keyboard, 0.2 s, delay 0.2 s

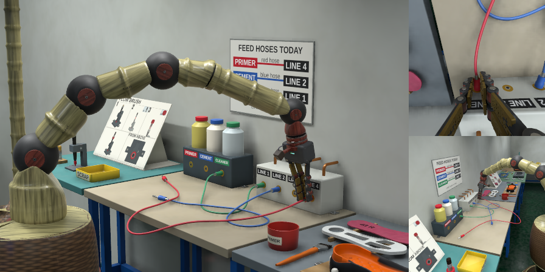R 315 550 2001, 18 97 13, -62 1 79, 14. Base. Camera 617, 0 18 98, 100 1 0

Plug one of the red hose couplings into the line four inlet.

> a1 r1 z14
